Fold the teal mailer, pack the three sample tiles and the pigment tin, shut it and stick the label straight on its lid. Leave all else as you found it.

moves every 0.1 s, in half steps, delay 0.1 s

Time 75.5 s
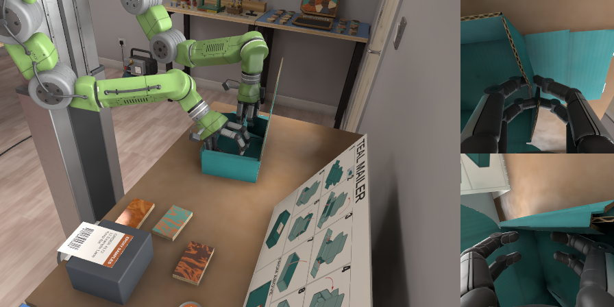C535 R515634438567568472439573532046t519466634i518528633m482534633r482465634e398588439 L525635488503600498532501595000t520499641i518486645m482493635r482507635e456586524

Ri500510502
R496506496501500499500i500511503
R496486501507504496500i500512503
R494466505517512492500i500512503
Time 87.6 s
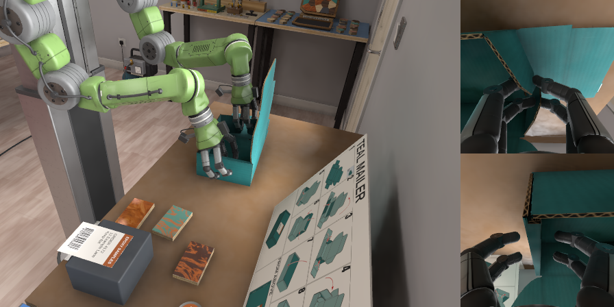C535 R510635425546588487526500597047t519469632i518532632m482532632r482468632e404589440 L525637487521598493533500594000t520499641i518484645m482491636r482507635e446589528

Ri500496499m500496499r500503499 L497498500t500501501i500499501m500498500r500502500
Ri500495500m500495500r500505500 Lt500501501i500498500m500497499r500502499
Rt500501500i500495500m500495500r500505500 L497496500t500510504i500492501m500496498r500504498
Rt500506500i500495500m500495500r500505500 L499472501t499527506i500482502m500495497r500505498
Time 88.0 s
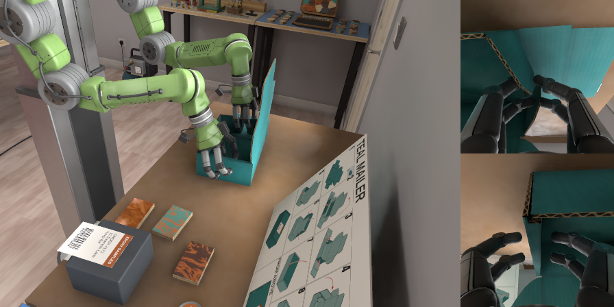C535 R510635425546588487526500597040t519471631i518527631m482527630r482473631e404589440 L525636487520598493533500594003t520501642i518482646m482489636r482509635e446589528

Ri500495500m500495500r500505500 L500438503t499528505i500482502m500495497r500506498
Ri500495500m500495500r500505500 L501428516499496501500t499526502i500483501m500492497r500509498
Rt500503500i500495500m500495500r500505500 L501438531494488503500t500518500i500489500m500489498r500512498
Rt500503500i500495500m500495500r500505500 L502458541490478507500t500512499i500493499m500486498r500515498
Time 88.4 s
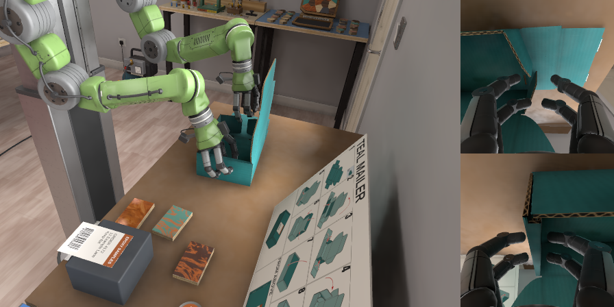C535 R510635425546588487526500597029t519476631i518521631m482521630r482479631e404589441 L525625489520598492531501595053t519532648i518463648m482482632r482517632e447588528

Rt500503500i500495500m500495500r500505500 L503474548485468511500t500506497i500497497m500485502r500516502
Rt500504500i500495500m500495500r500505500 L504486555482462513500t500502495i500500495
Rt500504500i500495500m500495500r500505500 L504492564482460513500t500499494i500502494
Rt500504500i500495500m500495500r500505500 L504494567482458513500t500499495i500502494
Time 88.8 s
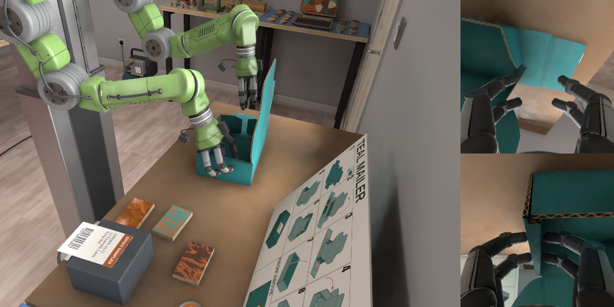C535 R510635425546588487526500597019t519480631i518516631m482515630r482484631e404589441 L526620499516598485507514599064t519540644i518460644m482467634r482533633e448587530

Rt500504500i500495500m500495500r500505500 L504494570482458513500t500497495i500503494
R500496500501500504500t500505500i500495500m500495500r500505500 L502496565482460513500t500497495i500503494
R501492499504500510500t500505500i500495500m500495500r500500499 L503502557484460512500t500496494i500504494
R507488496505500517500t500505499i500500499m500500499r500500499 L502522550485466508500
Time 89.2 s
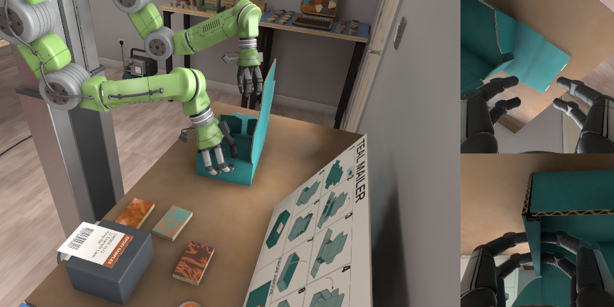C535 R510635425544589488525500597010t519486631i518511631m482511631r482488632e405588440 L527619513512596476475527593057t519537637i518464637m482466634r482534634e448587533

R513484496505500523500t500502499i500501499m500501499 L502542544487474504500i500501498
R514484498507500526500t500505497i500491495m500491495r500511495 L501562534489480499500
R514482498507500526500t500511492i500479487m500480487r500521487 L500574521492484497500
R510484496506500522500t500517487i500472478m500472479r500527479 L497572511493486495500
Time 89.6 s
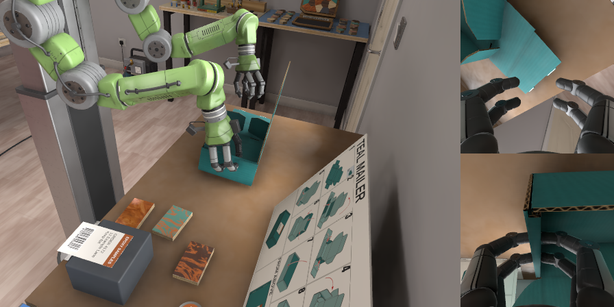C535 R512632424529595492525500597006t519489630i518510630m482510630r482489630e416586439 L528629521515594469457535584053t519535634i518466634m482466634r482534634e445589535

R506488497503500516500r500527479 L497562506495490494500
Ri500474479 L495540494497494494500
R500496500 L493514477
Rt499516488 L492500467
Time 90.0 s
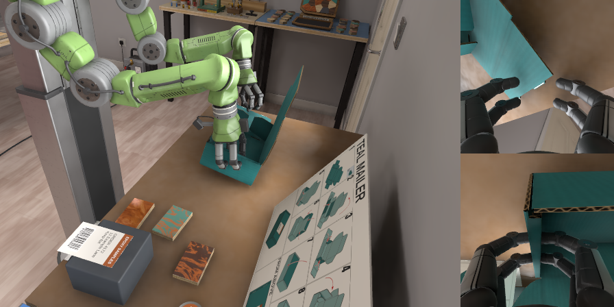C535 R513630424520598494525501597005t519489630i518509630m482509630r482489630e425583438 L528640521519592467453539579053t519535634i518466634m482466634r482534634e440591534

L493494466
R497500500 L495480467501504501500
R497502500500500497500 L494460470506510503500
R493506501498500491500 L492444464510520505500
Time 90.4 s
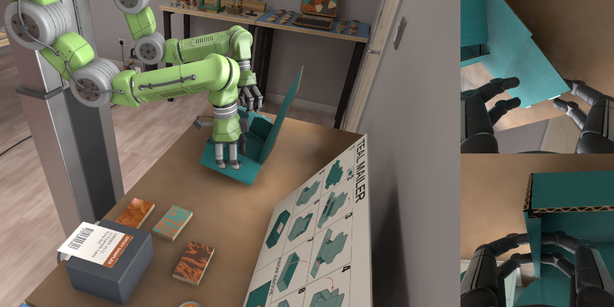C535 R513630424521598494525500597005t518489630i518509630m482510630r482489630e425583438 L527637514518593468455537581053t519535634i518466634m482466634r482534634e438591534

R486510502495500483500 L488436454511528506500
R481512503494500476500 L485432441511534506500
R481512503493498474500 L481432428513536505500t500499500
R483514505491498473500 L476438417511538503500
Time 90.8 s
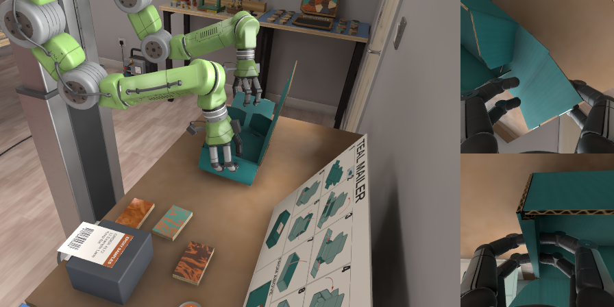C535 R511633424533594491526500597005t518489630i518509630m482509630r482488631e417586439 L524624504509596473472528592055t519537634i518466634m482466634r482535634e445589533

R486516505491498475500i500474481m500475480r500529477 L472446407507538505500t499496499
R490512507494498481500 L470458401503536503500t499494498
R494504505 L470472401499534501500t500492498
L468490408499532501500t500496499
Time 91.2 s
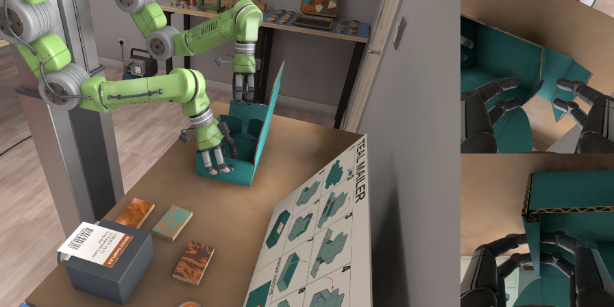C535 R510635425546588488526499597005t517488630i518509630m482509631r482488631e405589440 L518614484501597477497523597053t518534634i518466634m482466634r482535634e452585527

L470500416499528501500t501500500
L490500477499524501500t500502501
L518492556499520501500
Re499502501 L534488606497518500500e500468530
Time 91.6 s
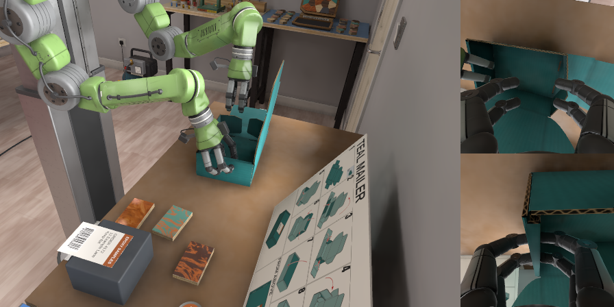C535 R510635425546588488525500597005t517488630i518509630m482509631r482488631e404589441 L515614474496597477516523596052t518534634i518466634m482465634r482535634e455583523

L541488620499514499500
Ri500475481r500529475 L541494620500510500500
L542500615499504501500
L543512613499500501500
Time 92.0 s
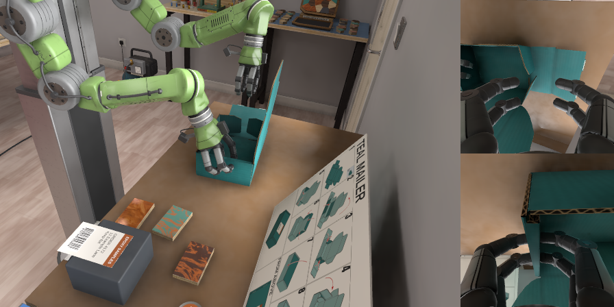C535 R509635425546588488525500597005t517488630i518509630m482509631r482488631e404589441 L523612499493597476524525594052t518534634i518466634m482465634r482535634e456577529

L541526611497500500500
Re499502501 L536552599496500501500e520492525
L530576581494500503500
L516562550
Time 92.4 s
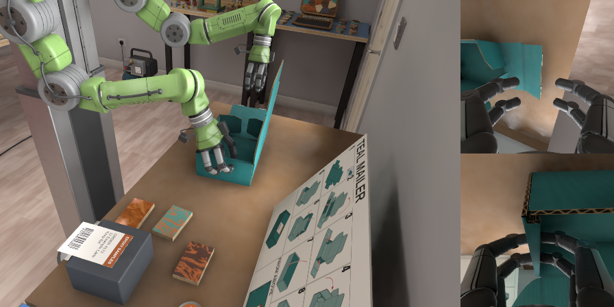C535 R509635425546588488525500597005t517488630i518509630m482509631r482488631e404589441 L532620520491595472524530592052t518534634i518466634m482465634r482535634e461575534

L506528522500498497500
Ri499475482m499474478r499529475
hold
L496498498500500500500
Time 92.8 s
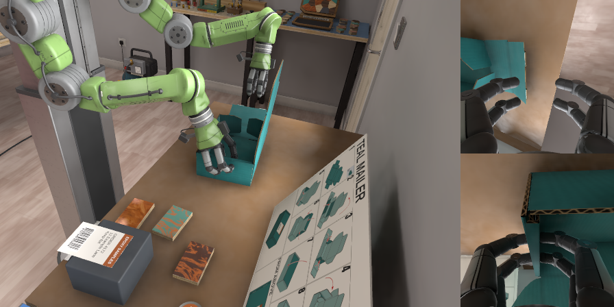C535 R510635425546588488525500597005t517488630i518509630m482509631r482488631e404589441 L534626525492595471524531592052t518534634i518466634m482465634r482535634e462577536

hold
L500490500
L497464497496500501500
L495454494489500502500
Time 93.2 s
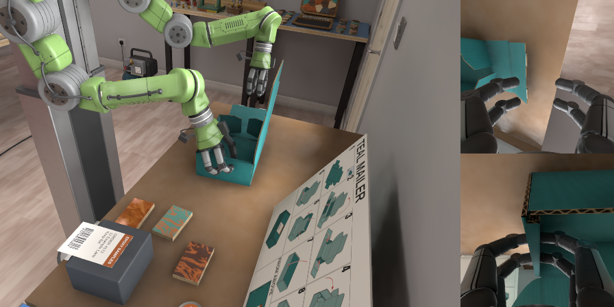C535 R509635425546588488525500597005t517488630i518509630m482509631r482488631e404589441 L533624525492595470524531592052t518534634i518466634m482465634r482535634e462576536

Rt501516489i499475483m499474478r499529474 L493484490478500506500
L492520485470500508500
L492540483466500510500
L491548481467498508500
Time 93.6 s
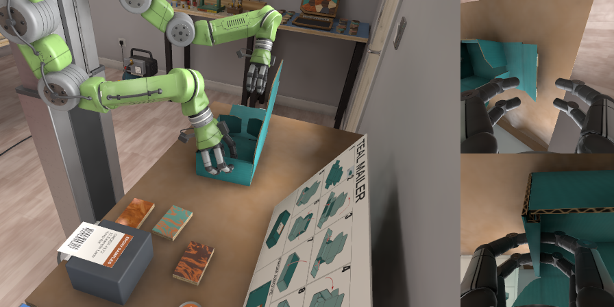C535 R509635425546588488525500597004t518489630i518509630m482509631r482488631e404589441 L532623522487588454522548585052t518534634i518466634m482465634r482535634e464576538

L487556471476498506500
L486558464486498502500
Re497498500 L488548465494500500500e489534491
L490536471
